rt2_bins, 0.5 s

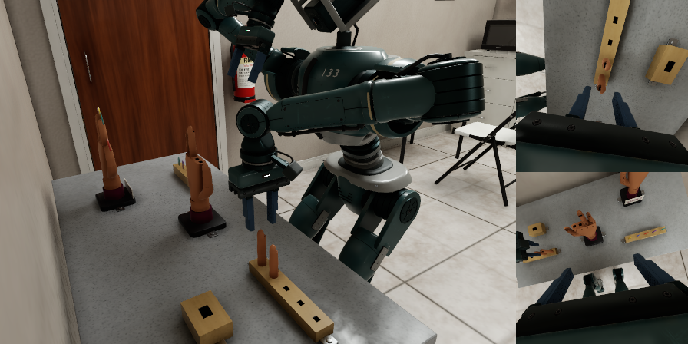R 294 -86 368, 43 0 -90, -1 -100 0, 110. L 429 229 133, -1 0 -100, 100 1 -1, 40. Base. Camera 740 773 510, -45 -80 -40, -87 50 -3

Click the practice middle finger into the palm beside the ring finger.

0 128 128 128 128 128 128 0 128 128 115 128 128 130 163 128 128 128
